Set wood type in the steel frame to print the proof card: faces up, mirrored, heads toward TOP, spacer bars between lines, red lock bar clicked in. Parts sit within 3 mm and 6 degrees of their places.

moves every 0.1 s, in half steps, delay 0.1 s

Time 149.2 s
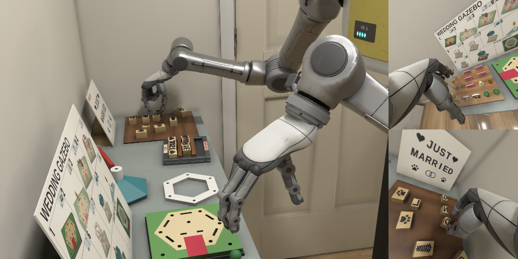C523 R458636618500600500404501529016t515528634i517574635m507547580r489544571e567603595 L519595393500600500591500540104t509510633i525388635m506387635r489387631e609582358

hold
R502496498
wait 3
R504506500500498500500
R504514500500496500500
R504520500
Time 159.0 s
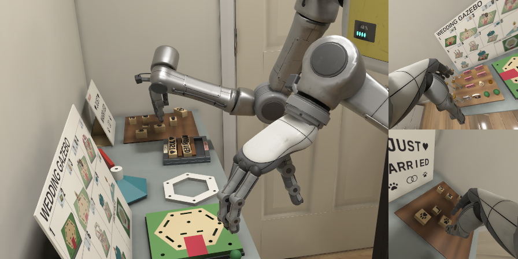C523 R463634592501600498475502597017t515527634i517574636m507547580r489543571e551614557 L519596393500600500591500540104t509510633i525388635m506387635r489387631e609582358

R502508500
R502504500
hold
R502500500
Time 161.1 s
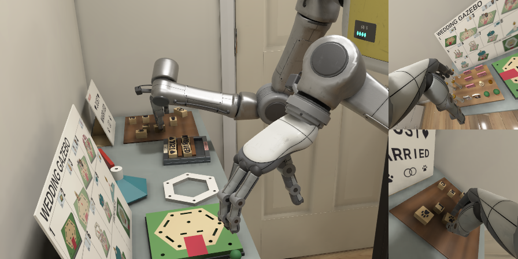C523 R463641593500600500476500597008t516533634i517568635m507547576r489543567e553615556 L519596393500600500591500540104t509510633i525388635m506387635r489387631e609582358

R511444493496492500500t501511497i501489497m500500497r500501497
R519454485492480497500t501511497m500500497r500501497
R532474474490462495500t501511497m500500497r500501497
R543490465488448493500t501511497m500500497r500501498
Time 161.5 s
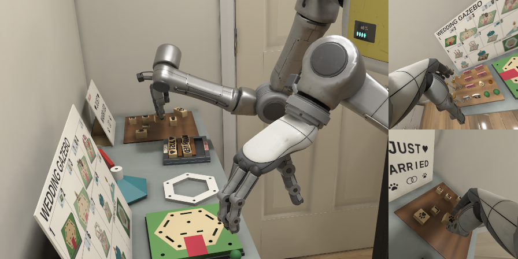C523 R465631591501600498469502595008t516533634i517568635m507547572r489544563e553614558 L519596393500600500591500540104t509510633i525388635m506387635r489387631e609582358

R551498458489440491500t501511497m500501497
R554498454491434491500t501511497r500502499e564508531
R556498452492434493500t501511497m500501499e570504535
R556500450496434498500t501511497
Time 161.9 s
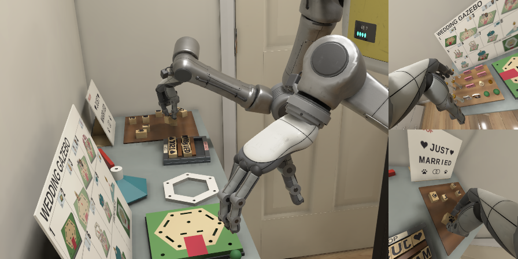C523 R475630582509599493433511573009t516533634i517568635m507548568r489546561e566617563 L519595392500600500591500540104t509510633i525388635m506387635r489387631e609582358

R556500450500434504500t501511497
R558500450501434508500t501511497
R556498452501438510500t501511497
R551500458501444512500t501511497
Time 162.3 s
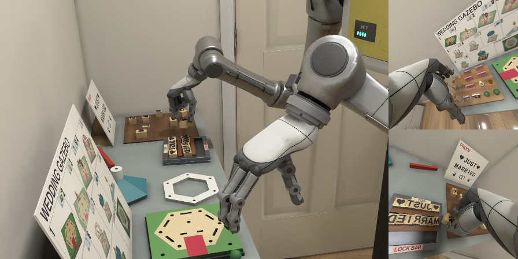C523 R487630571509600499406509532009t516533634i517568635m507548568r489547560e584617570 L519596392500600500591500540104t509510633i525388635m506387635r489387631e609582358

R539506467499456512500t501511497
R526512480497470508500t501511498
R515516489498484504500t501511498
R506514496t501511497
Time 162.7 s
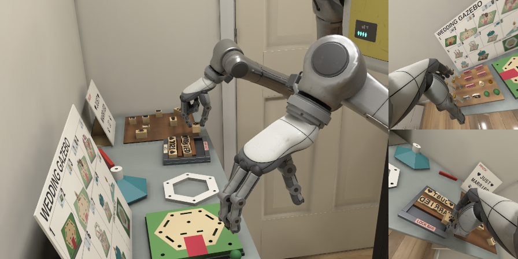C523 R495631564501600502400501500009t516533634i517568635m507548568r489547560e598614575 L519595392500600500591500540104t509510633i525388635m506387635r489387631e609582358

R502510500t501511497
R502506500498500502500t501511497
Rt500511497
R502500502t500511497
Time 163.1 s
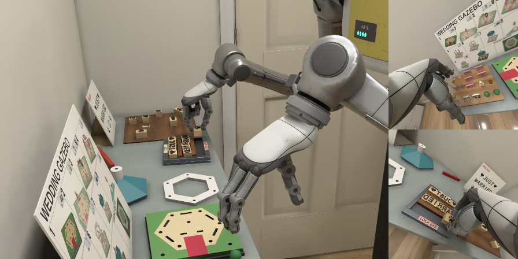C523 R495633563500600502400501497009t516533634i516568635m507548568r489547560e601614575 L519596392500600500591500540104t509510633i525388635m506387635r489387631e609582358

Rt500511497
Rt500511497
R502500500t500511497
R502510500t500511497
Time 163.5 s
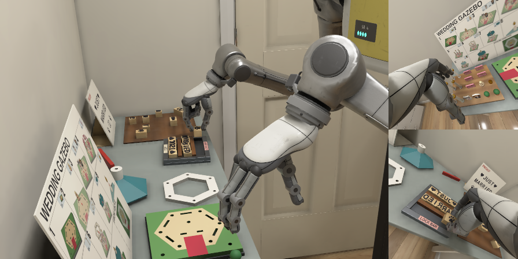C523 R495633563500600501400500497009t516533634i516568635m507548568r489547560e601613575 L519596392500600500591500540104t509510633i525388635m506387635r489387631e609582358

R502522500t500511497
R502526500502500500500t500511497
R502522500t500510497
R502514502t500510497
